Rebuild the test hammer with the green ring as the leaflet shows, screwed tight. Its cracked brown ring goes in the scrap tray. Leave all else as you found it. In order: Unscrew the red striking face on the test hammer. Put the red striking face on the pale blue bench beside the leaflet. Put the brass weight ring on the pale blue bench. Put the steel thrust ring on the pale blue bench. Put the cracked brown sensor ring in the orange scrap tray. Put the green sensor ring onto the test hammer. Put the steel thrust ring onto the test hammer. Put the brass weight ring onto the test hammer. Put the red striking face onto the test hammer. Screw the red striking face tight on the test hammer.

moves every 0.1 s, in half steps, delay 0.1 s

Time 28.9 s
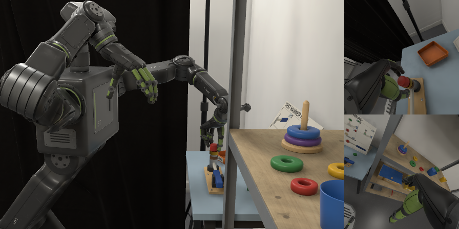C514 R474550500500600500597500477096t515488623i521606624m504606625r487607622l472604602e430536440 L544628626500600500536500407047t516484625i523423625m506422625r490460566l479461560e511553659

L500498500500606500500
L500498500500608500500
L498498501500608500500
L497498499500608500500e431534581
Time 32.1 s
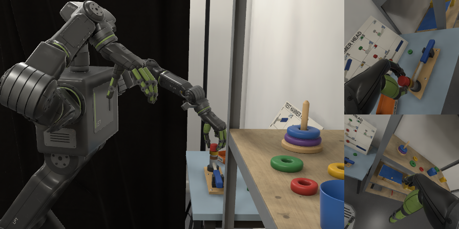C514 R474550501500600500597500477096t515488623i521606624m504606625r487607622l472604602e430535440 L543628627500600500417500556025t515474624i523433625m507433625r490460563l479461557e472562694

L500498500500442500500m499506498r500500497l500500498
L500496500500428500500r500500497l500500498e527502490
L500496500500420500500
L500496500500412500500r500499497l500499498
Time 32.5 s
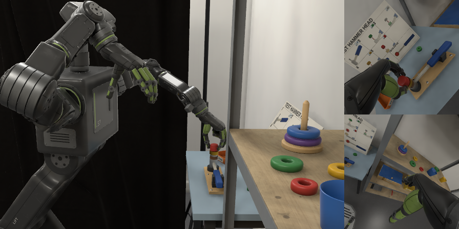C514 R474550500500600500597500477096t515488623i521606624m504606625r487607622l472604602e430536440 L543628627499600500402499522025t514473624i524434625m506433625r491460560l479460554e475562693

L502496499500404500500
L502498499500396500500
L500498500500392500500r499499499l500499499
L500496500500390500500
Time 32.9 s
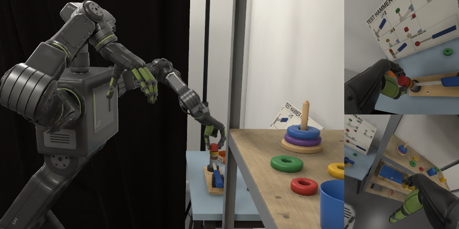C514 R474550501500600500597500477096t515488623i521606624m504606625r487607622l472604602e431536440 L543628627500600499412499452025t514473624i524434625m506434625r491459557l479459552e491560683

L498496501501388502500
L498498501501390502500t503486496r500498499e560490427
L498498501501392502500e550460426
L498496501501390502500e537458437
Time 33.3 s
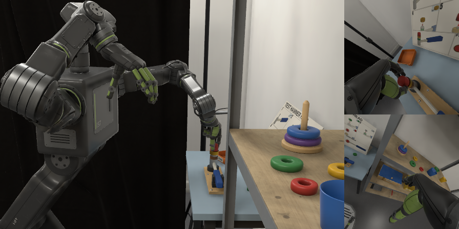C514 R475550500500600500597500477096t515488623i521606624m504606625r487607622l472604602e431536440 L544628626500600500475500403025t514474624i523434625m506434625r490458556l478459551e506559668

L497496502498388501500e525482455
L497496502498388501500
L498496501498390501500e510500482
L498496501498388501500
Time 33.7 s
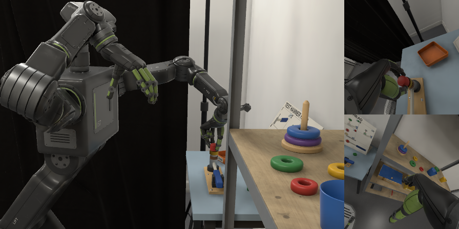C514 R475551500500600500597500477096t515488623i521606624m504606625r487607622l472604602e430536440 L544628626500600501555500416025t514473624i523434625m506434625r490457556l478459551e512555658

L498496501497390499500
L498496501497390499500
L498496501497390499500e482506534
L498496501497388499500
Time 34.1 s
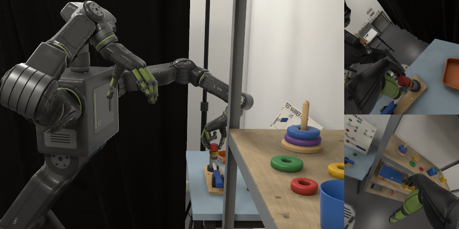C514 R475550500500600500597500477096t515488623i521606624m504606625r487607622l472604602e430536440 L544628627500600501599500484025t514473624i523434625m506434625r490457556l478459551e511557660

L498496501497388499500
L498496501497388499500
L500496500499388498500
L500496500499388498500
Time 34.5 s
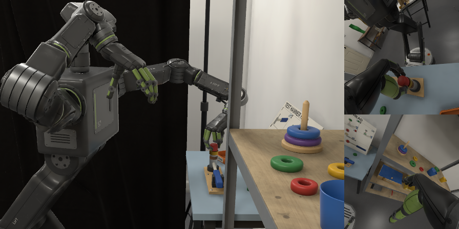C514 R475550500500600500597500477096t515488623i521606624m504606625r487607622l472604602e430536440 L543628627499600501578500562025t514473624i523434625m506434625r490457556l478459551e503558671

L500496500496390498500
L500496500498390497500
L499496498496418498500
L499496498496462498500
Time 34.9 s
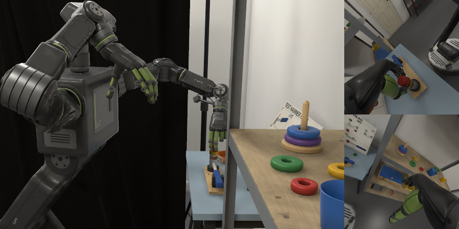C514 R475550501500600500597500477096t515488623i521606624m504606625r487607622l472604602e430536440 L543628627499600502507498600025t514473624i524434625m506434625r490457556l478459551e487560686

hold
L502496499499498498500
hold
hold
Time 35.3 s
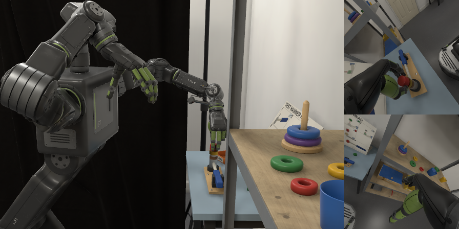C514 R475550501500600500597500477096t515488623i521606624m504606625r487607622l472604602e431536440 L544628627500600500491500600025t515473624i524434625m506434625r490457556l478459551e483560688

hold
hold
L499494498
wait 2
L499496498500502500500t502491498i499505499m500504499
L497496499500504500500t501497500i500502500m500501500
L497496499500506500500t500501500i500499500m500499500
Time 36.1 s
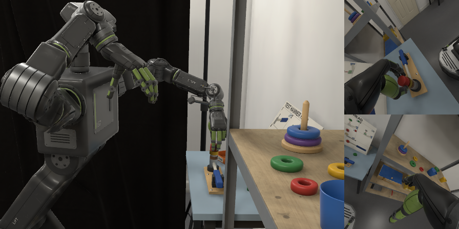C514 R475550501500600500597500477096t515488623i521606624m504606625r487607622l472604602e431536440 L544628627500600500491500600025t515474624i523433625m506434625r490457556l478459551e483560688

L499496498500514500500t500503500i500497500m500496500
L499496498500550500500t499505500i500495500m500494500
L497498499502588499500t499509500i500491500m500491500r500501502l500501504
L499500498500606500500t500507500i500493500r500502506l500501503e578492437
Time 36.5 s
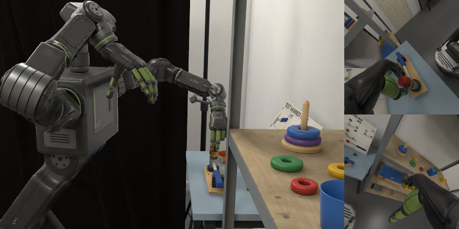C514 R474550501500600500597500477096t515488623i521606624m504606625r487607622l472604602e431536440 L544627627500600500510500600032t515477624i524430625m506430625r490457556l478459551e487560686

L499500498501608502500t500504500r500501504l501502506
L499498498501608502500m501499500r500502506l501501504
L497498499500608500500r500501505l501501504
L497498502502610499500r500502503l500500502
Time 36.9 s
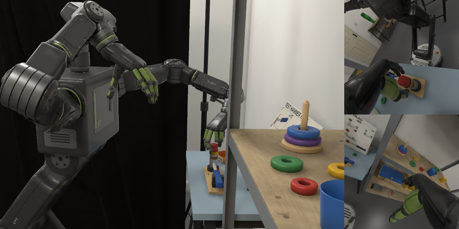C514 R475550500500600500597500477096t515488623i521606624m504606625r487607622l472604602e431536440 L544627627500600500578500562046t515484624i524423625m506423625r490459562l479461557e503559672

L497498502503608501500r500500502e540488440
L498498501503608501500
L498498501502610499500
L498500501502610499500
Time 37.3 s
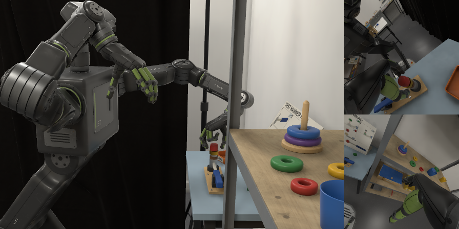C514 R475550500500600500597500477096t515488623i521606624m504606625r487607622l472604602e430535440 L544627627500600499599500485046t515484624i524423625m507423625r490460566l479461559e511557660

L498498501502608499500e504480488
L498498501502608499500
L498496501502608499500
L498498501500606500500
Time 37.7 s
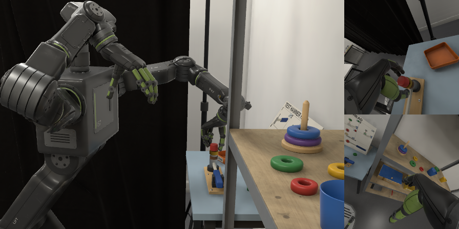C514 R475550500500600500597500477096t515488623i521606624m504606625r487607622l472604602e430536440 L544627627500600500555500416046t515484624i524423625m507423625r490460566l479461559e512554658

L498498501500606500500e478482532
L498498501500608500500
L497498499502608499500
L497500499500608500500
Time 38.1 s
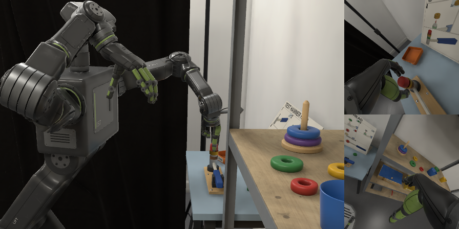C514 R475550500500600500597500477096t515488623i521606624m504606625r487607622l472604602e430536440 L544627627499600500476499403046t515484624i524423625m507423625r490460566l479461559e507550665

L497500499500608500500e431528581
L498498501499606498500
L498498504499604498500
L499496503499602498500
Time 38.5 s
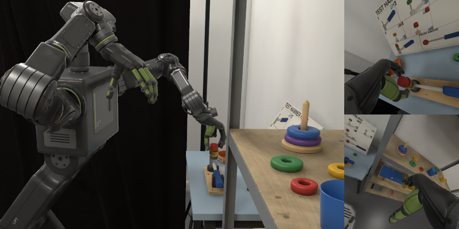C514 R475550500500600500597500477096t515488623i521606624m504606625r487607622l472604602e430536440 L543628626499600500413499451046t515484624i524423625m507423625r490460566l479461559e492554681

L499498503500598500500
L499498503500586500500
L501498502497576499500
L501498502497570499500
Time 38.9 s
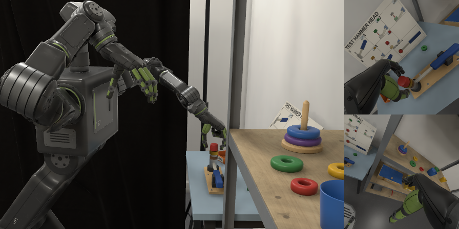C514 R474550501500600500597500477096t515488623i521606624m504606625r487607622l472604602e430536440 L543627627499600501402499522046t515484624i524423625m507423625r490460566l479461559e476560692

L501498502497550499500
L501498502499522498500
L500498500500504500500
hold
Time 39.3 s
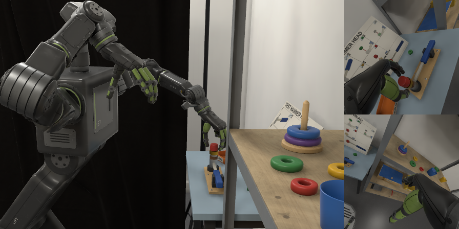C514 R475550501500600500597500477096t515488623i521606624m504606625r487607622l472604602e430536440 L544627627500600500417500556046t515484624i524423625m507423625r490460566l479461559e472562694

hold
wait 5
L500500500
hold
hold
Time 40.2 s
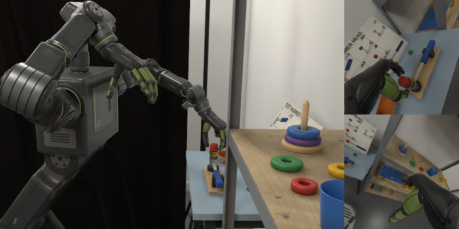C514 R474550501500600500597500477096t515488623i521606624m504606625r487607622l472604602e430536440 L544627627500600500417500556046t515484624i524423625m507423625r490460566l479461559e472562694

L497498499t500499500i500501500m500501500
Lt500495500i500505500m500505500
Lt500495500
Lt500495500i500505500m500505500
Lt500496500i500505500m500504500
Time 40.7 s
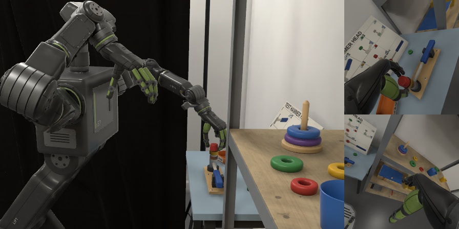C514 R474550501500600500597500477096t515488623i521606624m504606625r487607622l472604602e430536440 L543628627500600500417500556038t515480624i524427625m507427625r490460566l479461559e472562694

Lt500496500i500505500m500504500
Lt500496500i500505500m500504500
Lt500495500i500505500m500504500
Lt500500499i500501500m500505500
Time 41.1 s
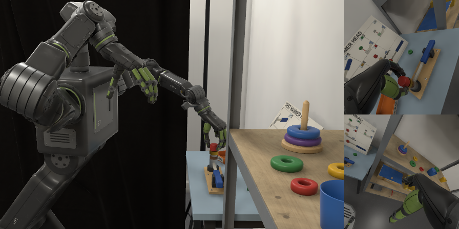C514 R474550501500600500597500477096t515488623i521606624m504606625r487607622l472604602e430536440 L544628627500600500417500556028t515476625i524433626m507432625r490460566l479461559e472562694

Lt500498500i500502500m499500500
Lt501492498i499504499m500502499r500500499
Lt501486497i499507498m500504498r500500497l501500497
Lt501489497i499506498
L497498499500482500500t501489498r500500497
L497498499500454500500r500500497l500500498
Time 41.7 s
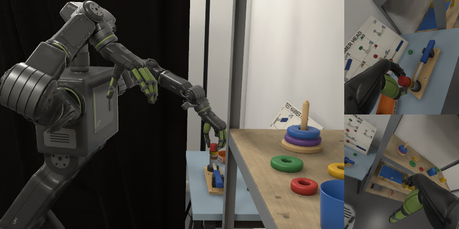C514 R474550501500600500597500477096t515488623i521606624m504606625r487607622l472604602e430536440 L543628627500600500416500554026t515474624i524434625m507434625r490460563l479461557e472562694

Re500500500 L500498500500434500500l500500498e517504493
L500498500500424500500i499507499m500505499r500500497l500499498
L500498500500416500500t502488497i499508498m499506498l501499498
L500496500500408500500t502487497r500499497l500499498
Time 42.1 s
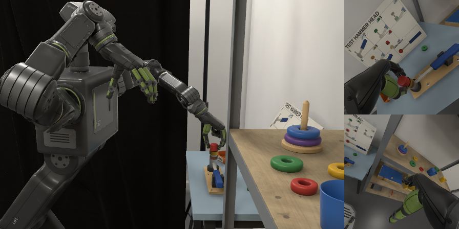C514 R474550500500600500597500477096t515488623i521606624m504606625r487607622l472604602e430536440 L543628627499600500400499507025t514474624i524434626m507434625r490460560l479460554e476562692

L500498500500400500500t502485497i499509498m499507498l500499498
L502498499500394500500t502485496m500506498
L500496500502390499500i499508498r499499499l500499498
L500498500501390502500t503485496r499499499e577492425
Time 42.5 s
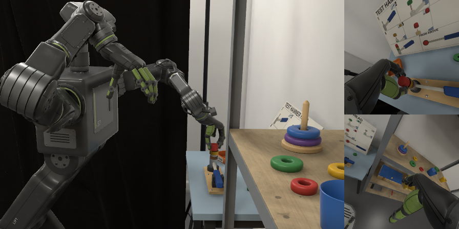C514 R474550500500600500597500477096t515488623i521606624m504606625r487607622l472604602e431536440 L544628627500600499424499436025t514474624i524435626m506435625r490459557l479459552e493560682

L499498498501390502500e566484425
L497498499501390502500t504485496r500499499e554466426
L497498499500390500500e543462431
L500496500498390501500e529478450
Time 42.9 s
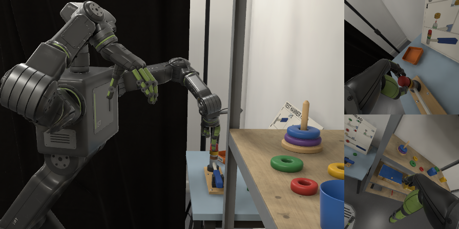C514 R475550500500600500597500477096t515488623i521606624m504606625r487607622l472604602e431536440 L543628627500600500496500400025t514474624i524435626m506435625r490458556l478458551e507557666

L498496501498390501500e521490462
L498498501498390501500e514496474
L498498501497388499500
L499496503497388499500
